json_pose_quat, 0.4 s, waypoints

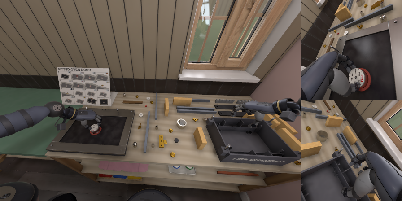R 508 -401 185, 0 0 -100, 82 57 0, 63, tips 15 8 124, 23 86 126, 6 86 125, -10 40 66, -21 39 60. L 436 407 64, 0 0 -100, -63 78 0, 33, tips 15 -19 124, 24 -68 125, 6 -67 125, -10 -43 56, -22 -42 51. Base. Head 8 42. Camera 133 12 599, 73 11 -67, 14 -99 0
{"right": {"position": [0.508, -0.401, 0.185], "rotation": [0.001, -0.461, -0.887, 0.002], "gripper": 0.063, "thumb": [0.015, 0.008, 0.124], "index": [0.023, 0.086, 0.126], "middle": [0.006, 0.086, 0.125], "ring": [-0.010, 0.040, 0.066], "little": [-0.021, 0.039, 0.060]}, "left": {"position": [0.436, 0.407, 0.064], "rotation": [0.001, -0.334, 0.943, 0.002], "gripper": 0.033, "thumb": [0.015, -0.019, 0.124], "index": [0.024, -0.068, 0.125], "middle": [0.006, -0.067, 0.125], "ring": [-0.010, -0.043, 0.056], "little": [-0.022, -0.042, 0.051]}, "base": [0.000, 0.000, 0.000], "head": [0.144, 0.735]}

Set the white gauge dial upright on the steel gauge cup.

{"right": {"thumb": [0.015, 0.007, 0.124]}, "left": {"gripper": 0.048, "thumb": [0.015, -0.010, 0.124], "index": [0.024, -0.079, 0.126], "middle": [0.006, -0.078, 0.125], "ring": [-0.010, -0.042, 0.057], "little": [-0.021, -0.041, 0.053]}}
